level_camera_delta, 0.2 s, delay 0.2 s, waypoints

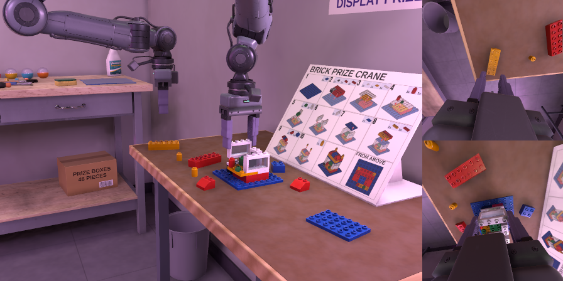R 75 249 946, 0 100 0, 89 0 45, 63. L -144 206 1171, 0 100 0, 15 0 -99, 30. Base. Camera 332, 0 25 97, 100 -1 0

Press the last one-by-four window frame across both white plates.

R501508501499500500490 L500499500 B500500500
